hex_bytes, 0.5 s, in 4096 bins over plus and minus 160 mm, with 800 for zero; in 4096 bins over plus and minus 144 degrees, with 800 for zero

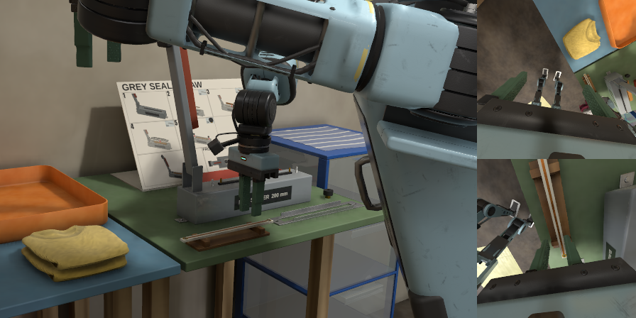R 41 378 1169, 0 100 -1, -61 1 80, 29. L -202 61 883, 0 100 0, 13 0 99, 110. Base. Camera 441, 1 23 97, 100 -4 0

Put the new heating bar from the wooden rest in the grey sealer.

9208518F5800800800BC8800800800800800800000800800800
